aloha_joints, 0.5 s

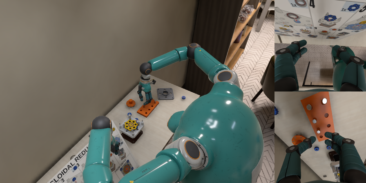R joints 81 60 -75 100 91 -75 -108, 465 -170 77, -3 13 -99, -96 26 6, 23, tips 0 -21 146, 12 20 147, -12 20 146. L joints 130 102 -115 134 -74 79 -40, 313 322 219, -1 0 -100, 0 -100 0, 73, tips 0 46 146, 12 -44 147, -12 -45 147. Torso joints 473. Base. Camera -83 642 1082, 43 -59 -69, -82 -58 -2
[2.273, 1.781, -2.012, 2.331, -1.285, 1.375, -0.696, 0.58, 0.000, 0.046, 0.146, 0.012, -0.044, 0.147, -0.012, -0.045, 0.147, 1.419, 1.040, -1.301, 1.754, 1.588, -1.310, -1.879, 0.18, 0.000, -0.021, 0.146, 0.012, 0.020, 0.147, -0.012, 0.020, 0.146, 0.473, 0.000, 0.000, 0.000]

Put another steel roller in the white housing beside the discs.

[2.273, 1.781, -2.013, 2.331, -1.285, 1.375, -0.696, 0.58, 0.000, 0.046, 0.146, 0.012, -0.045, 0.147, -0.012, -0.044, 0.147, 1.378, 1.002, -1.331, 1.715, 1.542, -1.260, -1.888, 0.18, 0.000, -0.021, 0.146, 0.012, 0.020, 0.147, -0.012, 0.020, 0.146, 0.473, 0.000, 0.000, 0.000]
